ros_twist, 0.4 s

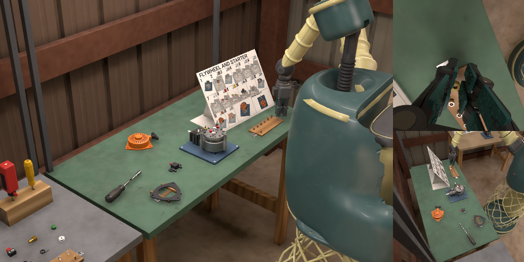R 572 -606 48, 0 0 -100, -69 73 0, 13. Base. Camera -509 1472 1279, 53 -69 -50, -79 -61 0

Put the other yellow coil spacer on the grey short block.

twist: {linear: {x: 0.054, y: 0.125, z: 0.118}, angular: {x: 0.01, y: 0.00, z: 0.52}}
gripper: {position: 0.000}
cmd_vel: {linear: {x: 0.000, y: 0.000}, angular: {z: 0.000}}
